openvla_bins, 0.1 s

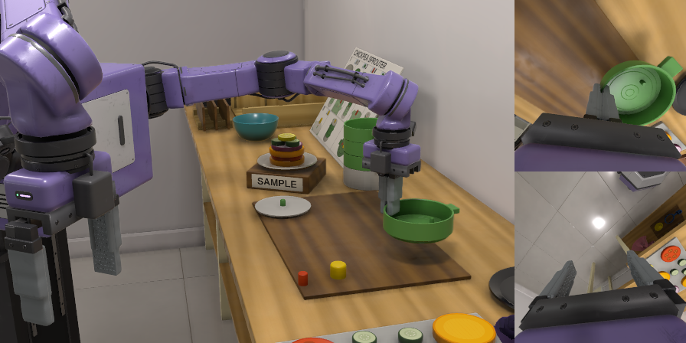R -176 108 638, 3 95 31, 40 -29 87, 94. L 248 66 1238, 4 95 31, 73 19 -66, 4. Base. Camera 543, -3 -95 -31

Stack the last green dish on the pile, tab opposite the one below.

128 128 128 128 128 128 255 127 117 140 128 113 124 0 128 128 128
